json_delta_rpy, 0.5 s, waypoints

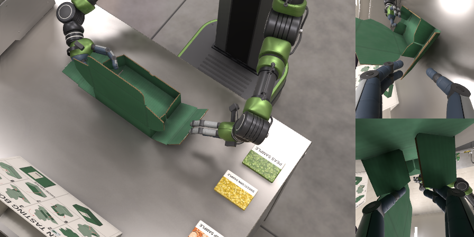R 586 -140 80, 3 99 -11, -99 5 13, 35, tips 0 -27 145, 12 26 147, -12 25 147. L 598 230 115, 24 -80 -55, -41 43 -80, 47, tips 0 33 145, 12 -32 147, -12 -32 147. Base. Camera 1179 577 1752, -32 -24 -92, -58 81 -1

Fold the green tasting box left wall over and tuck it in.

{"right": {"position": {"x": -1.8, "y": 1.6, "z": -11.6}, "rotation": {"roll": 0.2, "pitch": 0.8, "yaw": 0.1}, "grip": 0.35, "thumb": {"thumb_x": 0.0, "thumb_y": -8.5, "thumb_z": 1.4}, "index": {"index_x": 0.0, "index_y": -0.7, "index_z": 0.2}, "middle": {"middle_x": 0.0, "middle_y": -0.4, "middle_z": -0.1}}, "left": {"position": {"x": 10.0, "y": 16.6, "z": -22.8}, "rotation": {"roll": -0.1, "pitch": 26.0, "yaw": 46.8}, "grip": 0.38, "thumb": {"thumb_x": 0.0, "thumb_y": 0.2, "thumb_z": -0.1}, "index": {"index_x": 0.0, "index_y": -0.4, "index_z": -0.1}, "middle": {"middle_x": 0.0, "middle_y": 0.1, "middle_z": -0.1}}}
